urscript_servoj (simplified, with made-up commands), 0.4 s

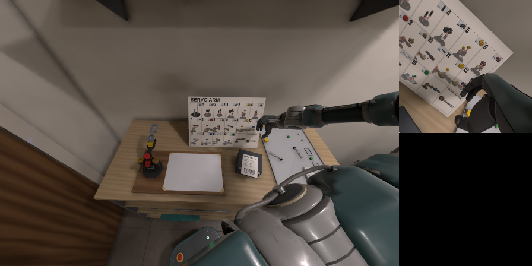R joints 20 113 -65 110 47 -16 73, 352 -541 165, 0 2 -100, 90 -43 -1, 36, tips 15 21 125, 24 72 125, 6 72 126, -10 40 66, -22 39 60. Torso joints 776. Base. Head -29 50. Camera 118 -44 693, 56 -31 -77, -49 -87 0
servoj([0.3558, 1.9799, -1.1286, 1.9264, 0.8193, -0.2875, 1.2690])
rq_move(160)
set_thumb([0.015, 0.021, 0.125])
set_index([0.024, 0.072, 0.125])
set_middle([0.006, 0.072, 0.126])
set_ring([-0.010, 0.040, 0.066])
set_little([-0.022, 0.039, 0.060])
set_torso([0.776])
set_base([0.000, 0.000, 0.0000])
set_head([-0.5070, 0.8714])

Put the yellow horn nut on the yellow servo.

servoj([0.2974, 1.8258, -1.1400, 1.6186, 0.8938, -0.2615, 1.2758])
rq_move(159)
set_little([-0.021, 0.039, 0.060])
set_head([-0.5058, 0.8721])
